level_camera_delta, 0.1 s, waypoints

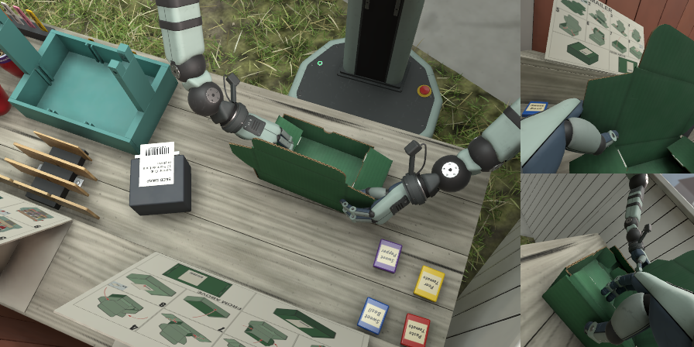R -75 1054 478, 20 98 -8, 90 -21 -38, 44, tips 13 11 104, 20 68 105, 5 68 105, -8 34 55. L 71 1016 337, -85 41 35, 40 4 92, 0, tips 13 -39 102, 20 -50 104, 5 -49 104, -8 -37 47. Base. Camera 1111, -10 93 36, 99 10 0

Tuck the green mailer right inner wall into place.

R500500499500500500497t499502500i499500500m500500499r500500500 L501506502501500499500t499487494i498509497m500509496r500500500 B500500500
